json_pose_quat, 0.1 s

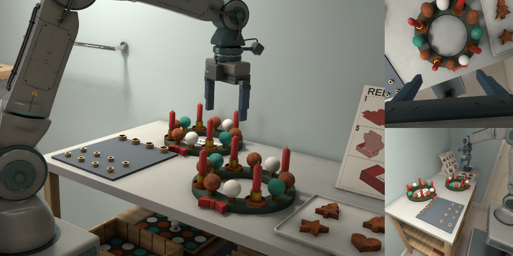R 472 -244 228, 1 -1 -100, -31 -95 0, 110. Base. Camera -449 -787 491, 79 55 -28, 58 -82 3
{"arm": {"position": [0.472, -0.244, 0.228], "rotation": [0.002, 0.987, -0.158, 0.006], "gripper": 0.110}, "base": [0.000, 0.000, 0.000]}

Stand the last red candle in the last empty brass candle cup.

{"done": true}
